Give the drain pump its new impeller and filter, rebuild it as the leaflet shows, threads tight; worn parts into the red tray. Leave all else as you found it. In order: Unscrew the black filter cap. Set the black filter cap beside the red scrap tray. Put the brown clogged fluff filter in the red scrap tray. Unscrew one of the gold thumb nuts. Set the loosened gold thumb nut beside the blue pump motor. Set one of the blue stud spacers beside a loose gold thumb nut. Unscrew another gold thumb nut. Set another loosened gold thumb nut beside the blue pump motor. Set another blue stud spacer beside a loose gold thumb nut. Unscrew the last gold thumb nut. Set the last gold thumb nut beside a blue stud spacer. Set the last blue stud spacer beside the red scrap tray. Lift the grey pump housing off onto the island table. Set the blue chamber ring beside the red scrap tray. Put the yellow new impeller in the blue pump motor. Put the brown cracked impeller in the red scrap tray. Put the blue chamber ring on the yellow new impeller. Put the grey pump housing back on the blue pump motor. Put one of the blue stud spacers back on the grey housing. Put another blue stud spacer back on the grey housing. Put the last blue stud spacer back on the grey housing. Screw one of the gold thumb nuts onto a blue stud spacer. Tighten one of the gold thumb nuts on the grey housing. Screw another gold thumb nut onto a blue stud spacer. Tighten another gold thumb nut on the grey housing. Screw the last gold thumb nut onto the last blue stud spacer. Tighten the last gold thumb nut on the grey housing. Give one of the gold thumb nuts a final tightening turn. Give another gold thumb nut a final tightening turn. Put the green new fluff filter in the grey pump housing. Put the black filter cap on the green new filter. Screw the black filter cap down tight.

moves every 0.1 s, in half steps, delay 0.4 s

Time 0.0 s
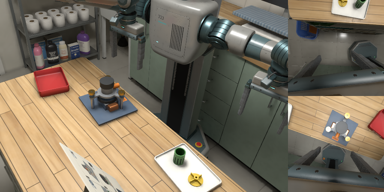C538 R493655495500600500422500563128e424600543 L612666424500600500422500563128e678636461

R499498504 L499498502
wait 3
R501498503
hold
L499500502
L499500502501498503500
L499502502
L499502502
L499502502
L499502502501498503500
Re501502498 L500504500e497510497
L498504499501498503500e496514499
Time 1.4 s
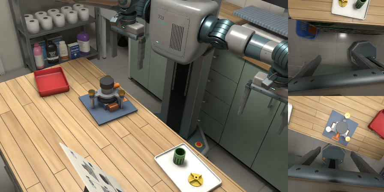C538 R493655495500600500422500563128e424600543 L611667424499600501422499562128e678636461

L498504499501498503500
L496504499501498503500
L496506499503498503500
Re501502498 L494506498e495508496
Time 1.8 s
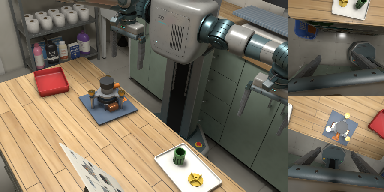C538 R493655495500600500422500563128e424600543 L611668423498600502421498561128e679637461

L494506500503498503500e494508494
L494506500e492512493
L492506499503498503500e494510494
L492506497503498505500e497510497
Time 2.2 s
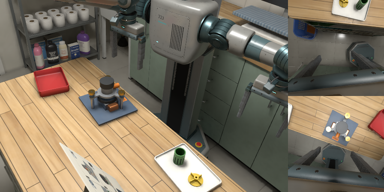C538 R493655495500600500422500563128e424600543 L611669423497600503421496561128e678638461

L491508497e497510497
L489508496503500505500e494514494
L486508497503500503500e491510491
L486508497503500503500e491510491
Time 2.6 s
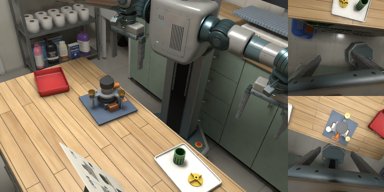C538 R493655495500600500422500563128e424600543 L610670422495600505420493560128e677640460

L484508497503500503500e491508491
L484508497503500505500e489510490
L483506494503500505500e491508491
L480506496503500505500e485508487
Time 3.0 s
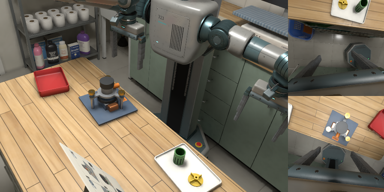C538 R493655495500600500422500563128e424600543 L608672421493600506420490559128e676642459

L478506495503502503500e484506484
L477506494503502503500e484506484
L477504494e484504484
L477504494501502503500
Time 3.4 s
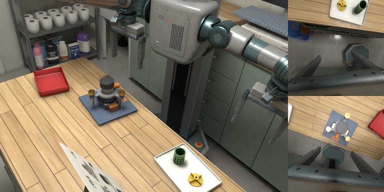C538 R493655495500600500422500563128e424599543 L605673420490599508420487559128e675644457

L477502494501502503500e482504484
L475502494501502503500e482504484
L475500494501502503500e482502484
L473498493e477502480
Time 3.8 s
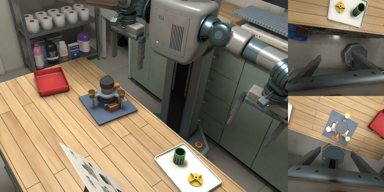C538 R493655495500600500422500563128e424600543 L602675418489599510421485559128e672645455

L473496493499502502500e477500480
L473496491499504502500e477498480
L473494491e475498479
L473492491500504500500e477494480
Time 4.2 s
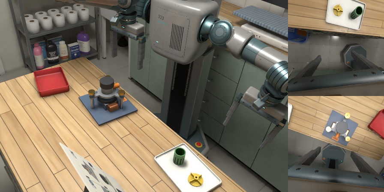C538 R493655495500600500422500563128e424599543 L598675417488599511422483560128e670645452

L475492492e475492479
L475490492498502499500e480490483
L475490492498502499500e480488483
L478488491496502499500e478486482
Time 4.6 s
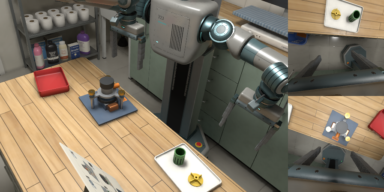C538 R493655495500600500422500563128e424600543 L593675415488599512423483562128e666645449

L480486491497502497500e480484483
L482486492497502497500e478480482
L482484490497502497500e484480486
L484484491497502497500e484480486
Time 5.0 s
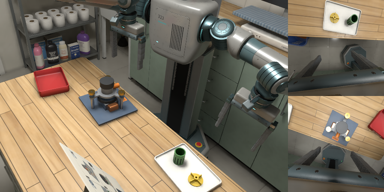C538 R493655495500600500422500563128e424599543 L589674413488599512424484563128e663643447

L484482491497502497500e484478486
L486482491497502497500e485478487
L489482490495500496500e487478489
Re503500499 L491482491495500496500e486476491
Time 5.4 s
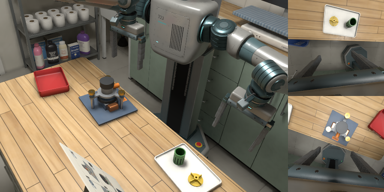C538 R493655495500600500422500563128e424599543 L586672411490599510424486564128e660640444

L492482491495500496500e489476494
L494480492495500496500e489476494
L496480492e489476494
L496480492495498496500e489476494
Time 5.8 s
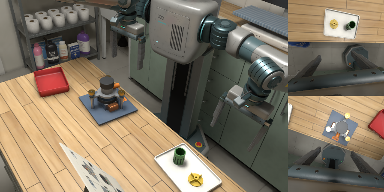C538 R493655495500600500422500563128e424599543 L584670409492599508424489565128e658636442

L499482491e489478494
L499482491495498496500e489480494
L500482494e492478497
L500482494495500496500e494478498
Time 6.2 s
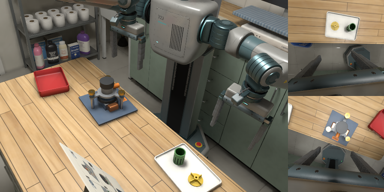C538 R493655495500600500422500563128e424599543 L583667407494600506424492565128e656632441

L500482494e492476497
L502484494497498497500e494480498
L501486496497498497500e494484498
L503486497497498497500e494486498
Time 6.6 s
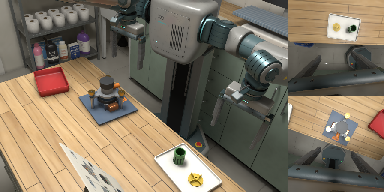C538 R493655495500600500422500563128e424599543 L583664405496600504423495564128e655628441

L503486497497498497500e494486498
L503488497e496490499
L503490499e496492499
L503490499498498499500e494490498
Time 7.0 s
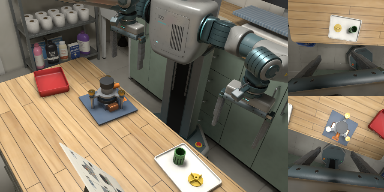C538 R493655495500600500422500563128e424599543 L583662404498600502423497564128e655625441

Le496492499
L502492501
L500494500498500499500
hold
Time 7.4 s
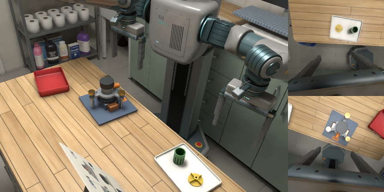C538 R493655495500600500422500563128e424599543 L584661403499600501422499563128e654623441

hold
hold
hold
hold
